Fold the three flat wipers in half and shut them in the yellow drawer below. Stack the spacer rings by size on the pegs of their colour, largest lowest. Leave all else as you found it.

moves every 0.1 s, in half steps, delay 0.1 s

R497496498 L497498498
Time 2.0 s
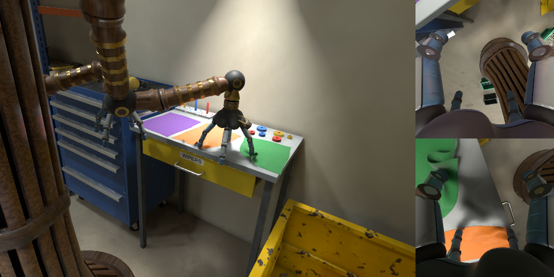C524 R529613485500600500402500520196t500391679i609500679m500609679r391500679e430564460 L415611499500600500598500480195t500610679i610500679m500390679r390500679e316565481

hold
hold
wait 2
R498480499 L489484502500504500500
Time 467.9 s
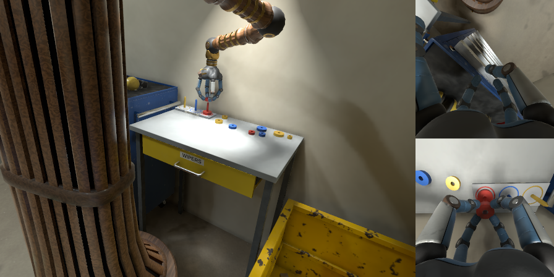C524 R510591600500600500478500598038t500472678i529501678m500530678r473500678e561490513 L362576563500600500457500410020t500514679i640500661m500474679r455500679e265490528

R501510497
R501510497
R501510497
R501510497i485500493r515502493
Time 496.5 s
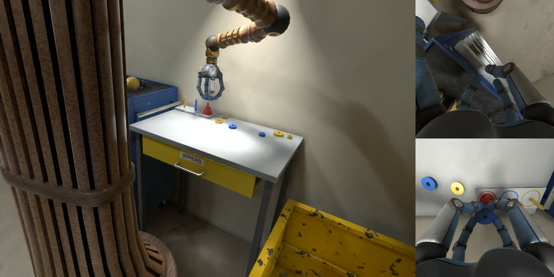C524 R510588595499600500478500598044t500479678i521500678m500543678r458500678e564488510 L362576563500600500457500410020t500514679i640500661m500474679r455500679e265490528

R436504541e450508553
R438510537e448514550
R449510528
R465508520
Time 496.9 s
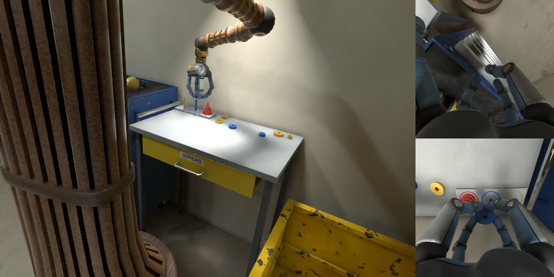C524 R494590605500600500478500598044t500479678i521500678m500543678r458500678e553489522 L362576563500600500457500410020t500514679i640500661m500474679r455500679e265490528

R484504509
hold
hold
hold
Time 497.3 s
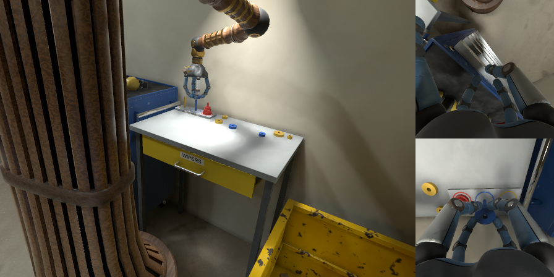C524 R490591607500600500478500598044t500479678i521500678m500543678r458500678e549491525 L362576563500600500457500410020t500514679i640500661m500474679r455500679e265490528

R501498497
Ri487501494
hold
R503498496
hold
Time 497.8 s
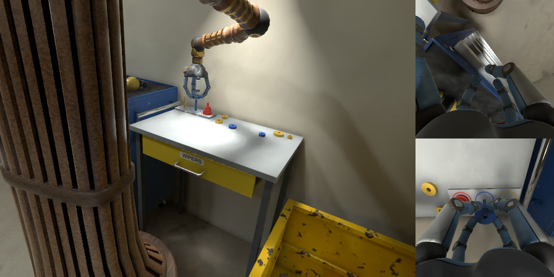C524 R490591607500600500478500598044t500479678i522500679m500543678r458500678e549491525 L362576563500600500457500410020t500514679i640500661m500474679r455500679e265490528

hold
hold
R501500497
R503504498
R503508498499500498500
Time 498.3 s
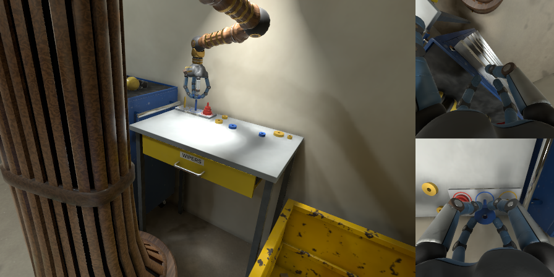C524 R490591607499600500478500598044t500479678i522500679m500543678r458500678e549491525 L362576563500600500457500410020t500514679i640500661m500474679r455500679e265490528

R503510498
R501510497
R501510497
R501510497
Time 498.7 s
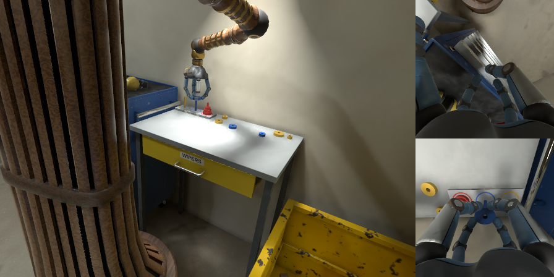C524 R491593607500600500478500598044t500479678i522500679m500543678r458500678e548492525 L362576563500600500457500410020t500514679i640500661m500474679r455500679e265490528

R503510496
R501510497
R501510497
R503510496
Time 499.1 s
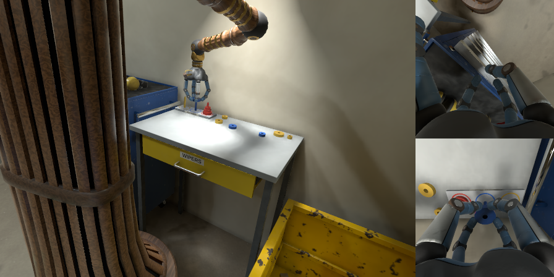C524 R491595607500600500478500598044t500479678i522500679m501543678r458500678e548493525 L362576563500600500457500410020t500514679i640500661m500474679r455500679e265490528

R503508496
R503508496e494502506
R501510497e492502507
R501510497
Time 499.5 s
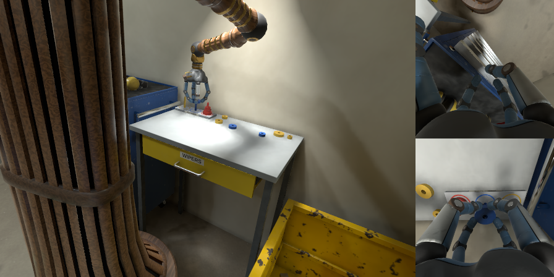C524 R491598607500600500478500598044t500479678i522500679m501543678r458500678e547494525 L362576563500600500457500410020t500514679i640500661m500474679r455500679e265491528

R503510496m498484494r514500495
R503508496
R503510496
R503512496
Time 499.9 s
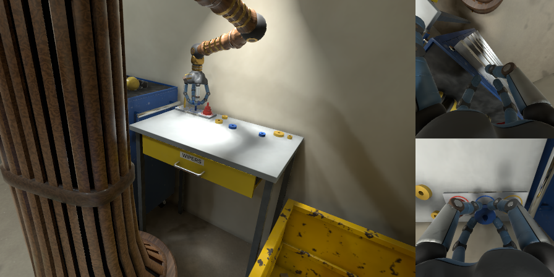C524 R491600607500600500478500598044t500479678i522500679m500543678r458500678e547495525 L362576563500600500457500410020t500514679i640500661m500474679r455500679e265491528

R503510496
R503510496
R503512496
R503512496
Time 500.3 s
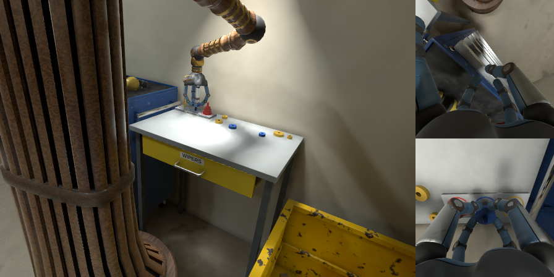C524 R491603607500600500478500598044t500479678i522500679m500543678r458500678e546497525 L362576563500600500457500410020t500514679i640500661m500474679r455500679e265491528

R503510496
R503510496
R503510496
R503510496
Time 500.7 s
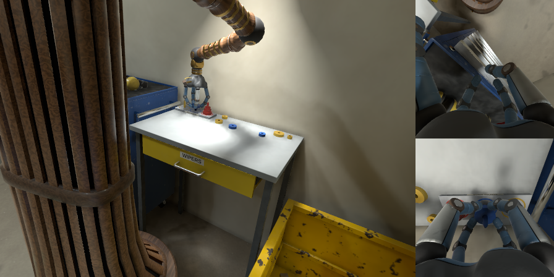C524 R491605607500600500478500598044t500479678i522501679m500543678r458500678e545499525 L362576563500600500457500410020t500514679i640500661m500474679r455500679e265491528

R503510496
R503510496
R503512496
R503512496e491502505
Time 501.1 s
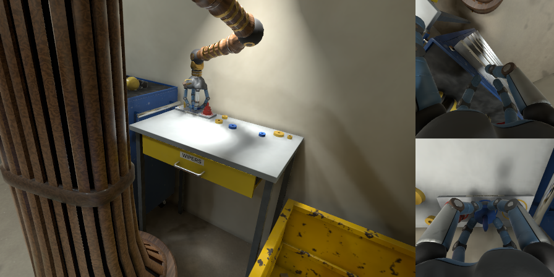C524 R491607607500600500478500598044t500479678i522501679m500543678r458500678e545500525 L362576563500600500457500410020t500514679i640500661m500474679r455500679e265491528

R503510496
R503506496
R503504496
Rt500507497i487500493m499484494
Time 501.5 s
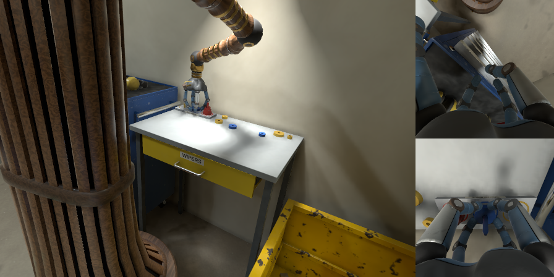C524 R491610607500600500478500598044t500479678i522501679m500543678r458500678e544500525 L362576563500600500457500410020t500514679i640500661m500474679r455500679e265490528

hold
hold
R503502496t500504498i493500497m499492497r507500498
Rt500500499i500501500m500500501r501500500
Rt500499500i501500500m500501500r499500500
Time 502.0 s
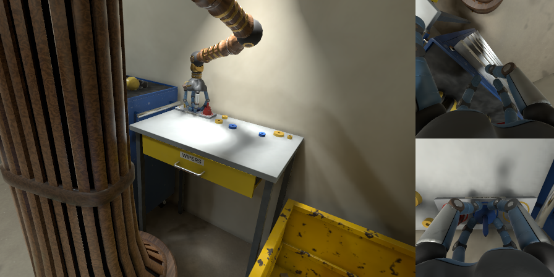C524 R491610607500600500478500598045t500479679i522500679m500543678r458500678e544501525 L362576563500600500457500410020t500514679i640500661m500474679r455500679e265490528

R501500497t500498500i501500500m500501500r498500500
Rt500498500i502500500m499501500r498500500
Rt500497500i503500500m499502500r497500500
Rt500487500i514500500m499509500r492500500
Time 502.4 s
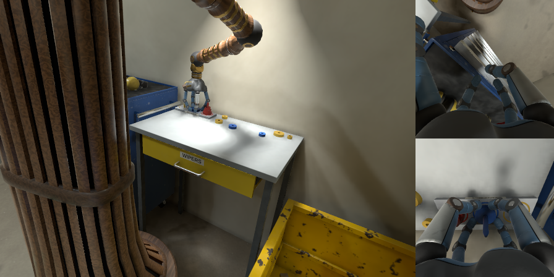C524 R491610607500600500478500598049t500477679i523501679m501545679r456500678e544501525 L362576563500600500457500410020t500514679i640500661m500474679r455500679e265490528

Rt500480500i525499499m499517499r486500500
Rt500477500i524499500m500524499r482500500
Rm500523499r488500500
Rm500508500
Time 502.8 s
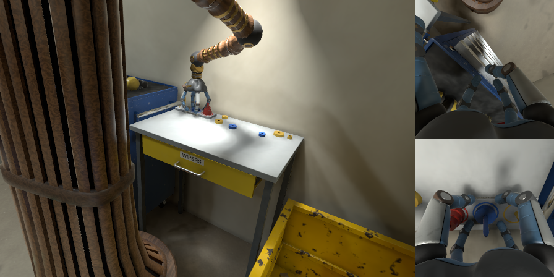C524 R491611607500600500478500598091t500454679i547500678m500564678r441500679e544501525 L362576563500600500457500410020t500514679i640500661m500474679r455500679e265490528

Ri502500500m500497501
Rm500492501r500499500
Rt500501500i499500500m500498500r502500500
R503492496m500495500r507500500
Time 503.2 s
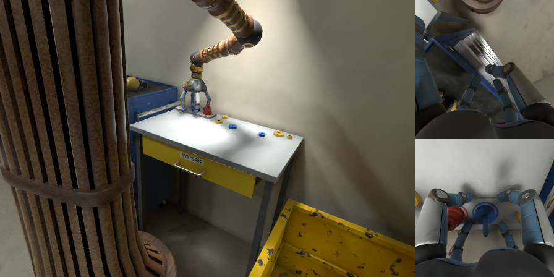C524 R491610607500600500478500598097t500450679i551500679m500566679r438500679e544501525 L362576563500600500457500410020t500514679i640500661m500474679r455500679e265490528

R503484496m500490500r512500500
R502474499m500488500
R501468497m500488500r505500500
R501460497t500501500i498500500m500499500
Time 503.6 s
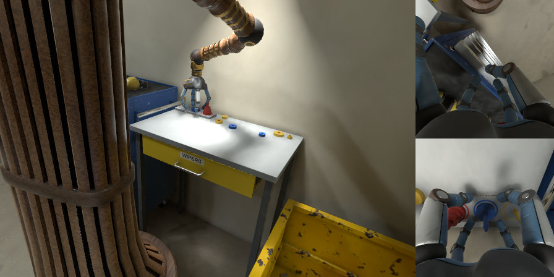C524 R491606607500600500478500598086t500451679i550500679m500556679r448500679e545499525 L362576563500600500457500410020t500514679i640500661m500474679r455500679e265490528

R501454497t500504499i493500499m500497499r505500499e507474505
R502454499t500499500i500501500m500496500r502500500
R503456496i502500500
R510452490r499500501
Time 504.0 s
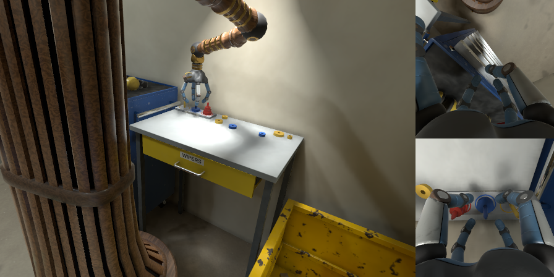C524 R491597607500600500478500598080t500452678i547500678m500551678r451500678e547494525 L362576563500600500457500410020t500514679i640500661m500474679r455500679e265491528

R520448482
R535464469501500502500e535480473
R551484456e543484462
R560496448
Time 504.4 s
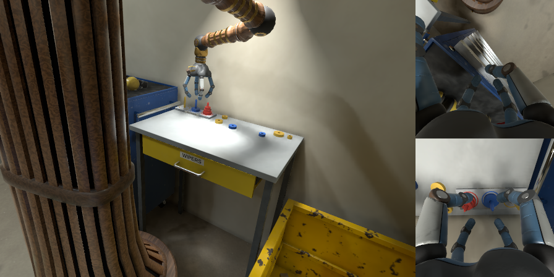C524 R495589603500600501478499598080t500450679i550500679m500549679r450500679e554489521 L362576563500600500457500410020t500514679i640500661m500474679r455500679e265490528

R561500445
R563500444
R563502444e541492447
R561506445e536494450
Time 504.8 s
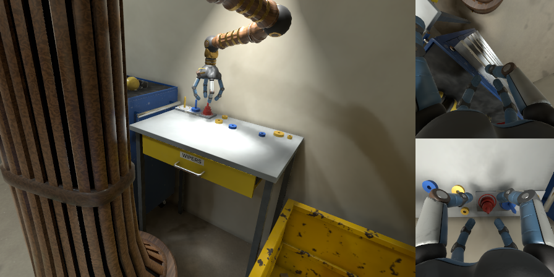C524 R510589590500600501478499598080t500450679i550500679m500549679r450500679e565488508 L362576563500600500457500410020t500514679i640500661m500474679r455500679e265490528

R560510448e534498446
R559518446e529502449
R559522446
R559524446
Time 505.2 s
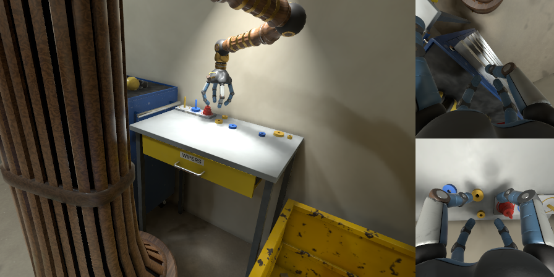C524 R522591580500600501478499598080t500450679i550500679m500549679r450500679e573487495 L362576563500600500457500410020t500514679i640500661m500474679r455500679e265490528

R558524447
R559524449e520502450
R559526449
R553532455
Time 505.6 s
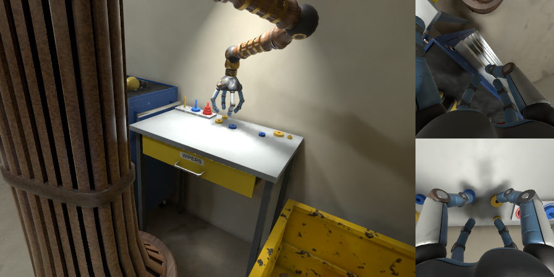C524 R536597568500600501478499598080t500450679i550500679m500549679r450500679e579488482 L362576563500600500457500410020t500514679i640500661m500474679r455500679e265490528

R540542461
R528542475
R517538486
R506532494e494514506
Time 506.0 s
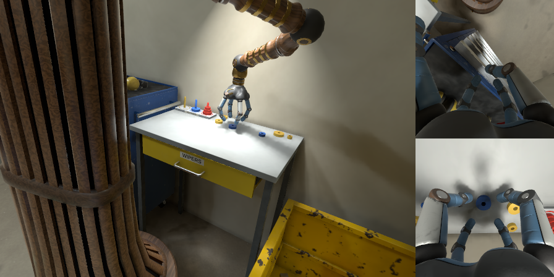C524 R544606561499600500478499598080t500450679i550500679m500549679r450500679e581492473 L362576563500600500457500410020t500514679i640500661m500474679r455500679e265490528

R501526497
R498522497
R498518497
R499512498
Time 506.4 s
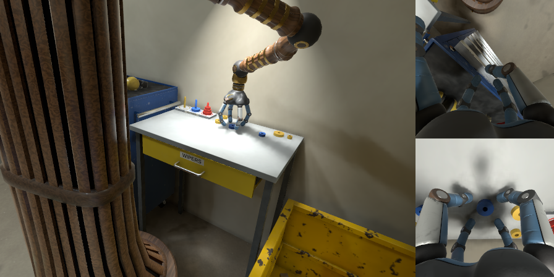C524 R545612561500600500478500598080t500450679i550500679m500549679r450500679e580495473 L362576563500600500457500410020t500514679i640500661m500474679r455500679e265490528

R500508500
hold
hold
hold
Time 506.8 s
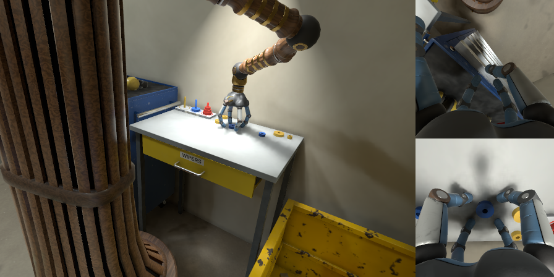C524 R545614561500600500478500598080t500450679i550500679m500549679r450500679e579496474 L362576563500600500457500410020t500514679i640500661m500474679r455500679e265490528

Rt500504500i496500500m500496500r505500500
R501500497
Rt500504500i496500500m500496500r505500500
Rt500504500i496500500m500496500r505500500
Rt500504500i496500500m500496500r505500500
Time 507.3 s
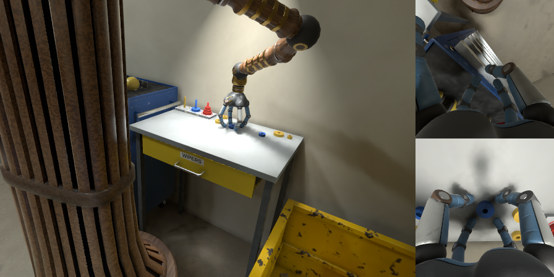C524 R545614561500600500478500598071t500454679i546500679m500545679r455500679e579497474 L362576563500600500457500410020t500514679i640500661m500474679r455500679e265490528

Rt500504500i496500500m500496500r506500499
Rt500504500i496500500m500496500r506500499
Rt500504500i496500500m500496500r505500500
R499498498t500504500i496500500m500496500r504500500
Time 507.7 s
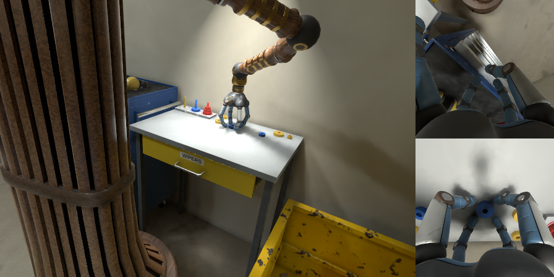C524 R545614561500600500478500598061t500460678i541500679m500541679r462500678e579497474 L362576563500600500457500410020t500514679i640500661m500474679r455500679e265490528

Rt500504500i496500500m500496500r504500500
Rt500504500i496500500m500496500r505500500
Rt500504500i496500500m500496500
Rt500504500i496500500m500496500r504500500
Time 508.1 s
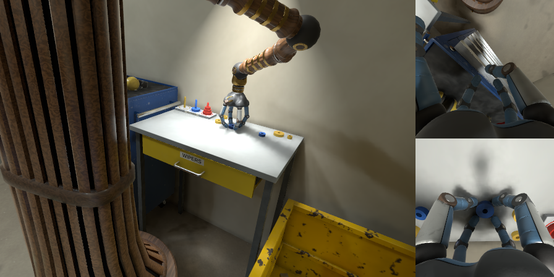C524 R545614561500600500478500598051t500465678i536500679m500536679r467500679e579497474 L362576563500600500457500410020t500514679i640500661m500474679r455500679e265490528

Rt500504500i496500500m500496500r505500500
Rt500504500i496500500m500496500r505500500
Rt500504500i496500500m500495500r505500500
Rt500504500i495500500m500495500r505500500
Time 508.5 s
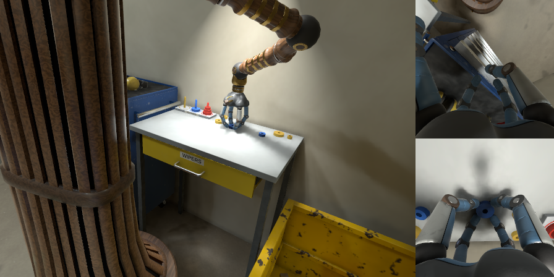C524 R545614561500600500478500598042t500470679i532500679m500531679r472500679e579497474 L362576563500600500457500410020t500514679i640500661m500474679r455500679e265490528

Rt500499500i501500500m500495500r500500499
Rt500503499i495500498m500496498r505500498
Rt500507497i489500495m500491495r511500495
Rt500511495i484500493m500487493r516500493
hold
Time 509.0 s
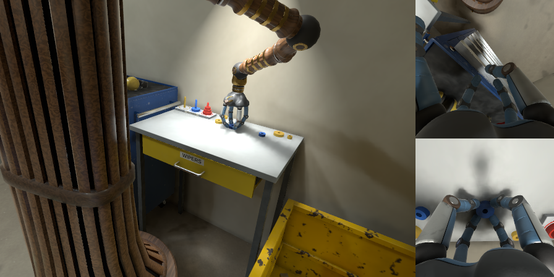C524 R545614561500600500478500598038t500471679i531500679m500528678r473500679e579497474 L362576563500600500457500410020t500514679i640500661m500474679r455500679e265490528

Rm500487494
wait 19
R499494498
R499490498
R499484498
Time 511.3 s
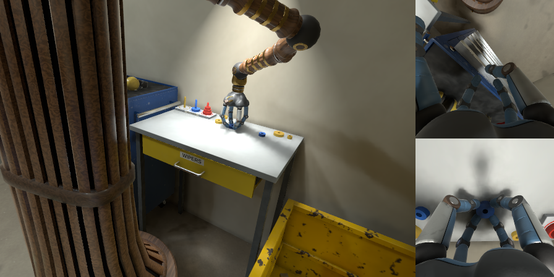C524 R545614561500600500478500598037t500471678i530500679m500528678r474500679e579496474 L362576563500600500457500410020t500514679i640500661m500474679r455500679e265490528

R499480498
R501474497i485499493r514498493
R499468498
R497464499e506476506
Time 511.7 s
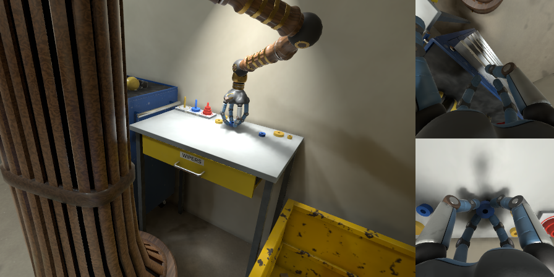C524 R545610561500600501478499598037t500471679i530500679m500528678r473500679e580494473 L362576563500600500457500410020t500514679i640500661m500474679r455500679e265490528

R497462502
R490456510
R480452522
R471458539
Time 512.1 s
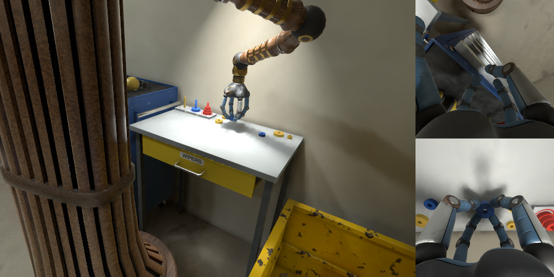C524 R544601562500600501478499598037t500471679i530500679m500528678r473500679e582489473 L362576563500600500457500410020t500514679i640500661m500474679r455500679e265490528

R465468552
R461476558e476494568
R460476559e475490569
R461476558
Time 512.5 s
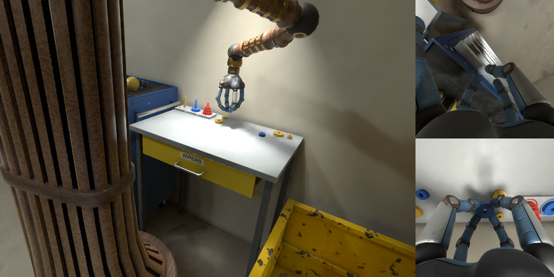C524 R537594573500600500478500598037t500471679i530500679m500528678r474500679e579487484 L362576563500600500457500410020t500514679i640500661m500474679r455500679e265490528

R461476556
R457480554
R453486551
R446492546e462500563
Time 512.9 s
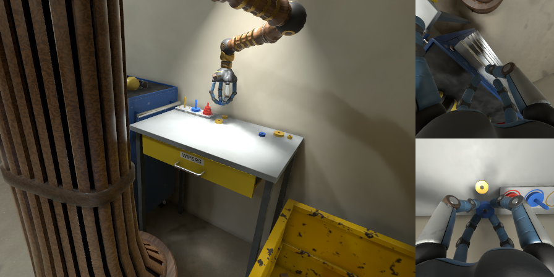C524 R528589586500600500478500598037t500471679i530500679m500528678r474500679e573486497 L362576563500600500457500410020t500514679i640500661m500474679r455500679e265490528

R441496542
R437496540
R436498538
R438500537e453506556
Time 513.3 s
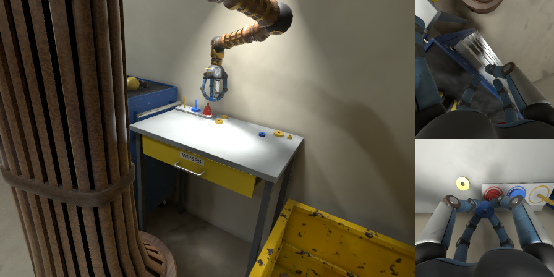C524 R515588596500600500478500598037t500471679i530500679m500528678r474500679e565487509 L362576563500600500457500410020t500514679i640500661m500474679r455500679e265490528

R439500539
R437502540502500499500
R440506536
R452508529
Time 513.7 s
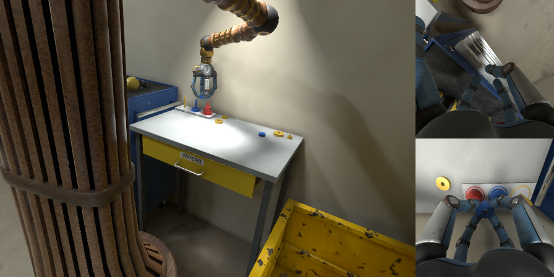C524 R501589605500600500478500598037t500471679i530500679m500528678r474500679e554488520 L362576563500600500457500410020t500514679i640500661m500474679r455500679e265490528

R467506519e467506527
R483502507e480500518
hold
hold
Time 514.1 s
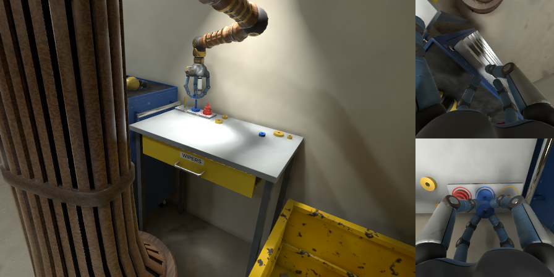C524 R493591610500600500478500598037t500471679i530500679m500528678r474500679e548489526 L362576563500600500457500410020t500514679i640500661m500474679r455500679e265490528

hold
hold
R501502497
R502506499
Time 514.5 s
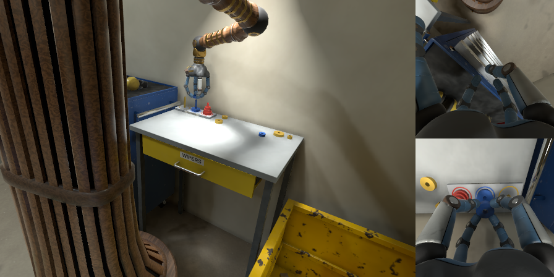C524 R493591610500600500478500598037t500471679i530500679m500528678r474500679e548489526 L362576563500600500457500410020t500514679i640500661m500474679r455500679e265490528

R503508498
R503510496
R503510496
R503510496
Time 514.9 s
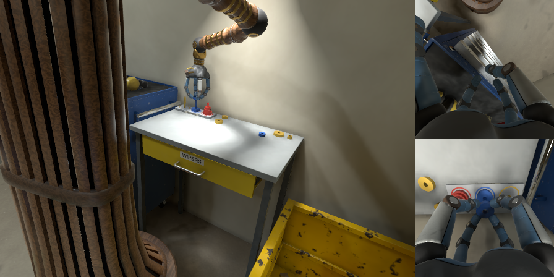C524 R493593610500600500478500598037t500471679i530500679m500528678r474500679e547491526 L362576563500600500457500410020t500514679i640500661m500474679r455500679e265490528

R501508497
R501508497
R501510497
R501510497
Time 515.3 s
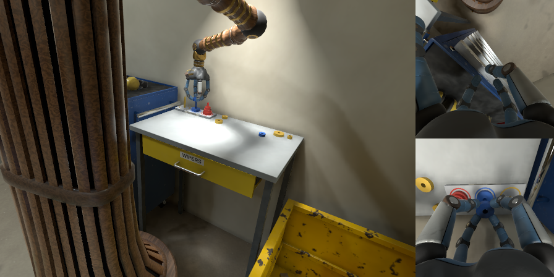C524 R493595610500600500478500598037t500471679i530500679m500528678r474500679e547492526 L362576563500600500457500410020t500514679i640500661m500474679r455500679e265490528

R501510497
R503510496t500510495i485498493m500488494
R503510496
R502508499
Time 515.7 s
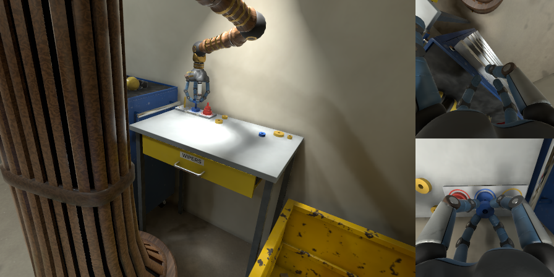C524 R493598610500600500478500598037t500471679i530500679m500528678r474500679e546494526 L362576563500600500457500410020t500514679i640500661m500474679r455500679e265490528

R501508497
R501510497
R501510497
R501510497
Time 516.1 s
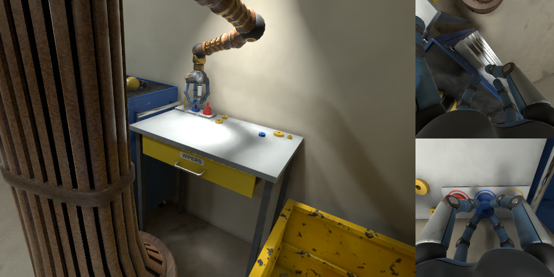C524 R493600610500600500478500598037t500471678i530499679m500528678r474500679e545495526 L362576563500600500457500410020t500514679i640500661m500474679r455500679e265490528

R501510497e490502508
R501508497
R501508497
R501510497
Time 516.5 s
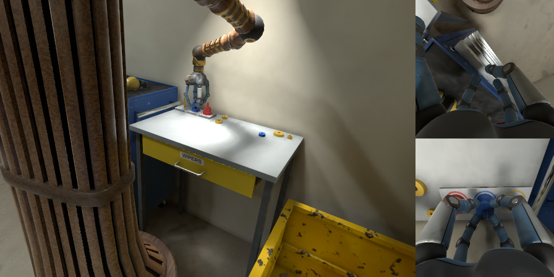C524 R493603611500600500478500598037t500471678i530499679m500528678r474500679e545496526 L362576563500600500457500410020t500514679i640500661m500474679r455500679e265490528

R501510497
R501510497
R501510497
R501508497
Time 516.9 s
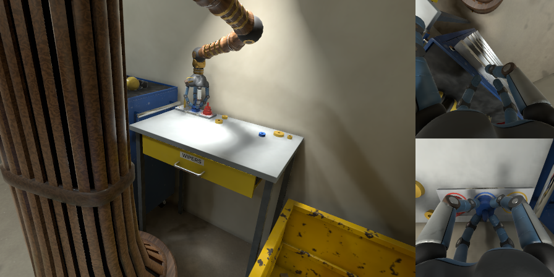C524 R493605610500600500478500598037t500471678i530499679m500528678r474500679e544498526 L362576563500600500457500410020t500514679i640500661m500474679r455500679e265490528

R503506496
hold
Rt500511495m500489495
R501498497
